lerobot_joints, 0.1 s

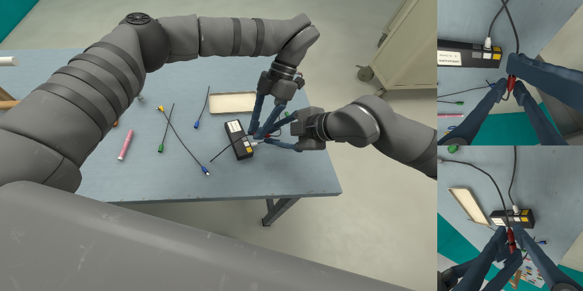R joints 60 49 -74 127 -136 67 126, 457 -43 116, 27 57 -78, -85 -23 -47, 12. L joints 86 6 -95 72 -116 132 -35, 442 -2 136, -52 15 -84, -72 -61 33, 13. Camera 86 17 612, 51 13 -85, 25 -97 0
{"right_j1.pos": 59.6, "right_j2.pos": 48.8, "right_j3.pos": -74.4, "right_j4.pos": 127.0, "right_j5.pos": -136.4, "right_j6.pos": 66.8, "right_j7.pos": 126.1, "right_grip.pos": 10, "left_j1.pos": 85.5, "left_j2.pos": 6.2, "left_j3.pos": -94.8, "left_j4.pos": 71.6, "left_j5.pos": -115.9, "left_j6.pos": 132.1, "left_j7.pos": -35.2, "left_grip.pos": 11}

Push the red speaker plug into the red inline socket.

{"right_j1.pos": 59.9, "right_j2.pos": 48.0, "right_j3.pos": -74.4, "right_j4.pos": 127.6, "right_j5.pos": -137.0, "right_j6.pos": 67.4, "right_j7.pos": 126.9, "right_grip.pos": 0, "left_j1.pos": 85.5, "left_j2.pos": 6.0, "left_j3.pos": -94.7, "left_j4.pos": 71.5, "left_j5.pos": -116.0, "left_j6.pos": 131.8, "left_j7.pos": -35.3, "left_grip.pos": 0}
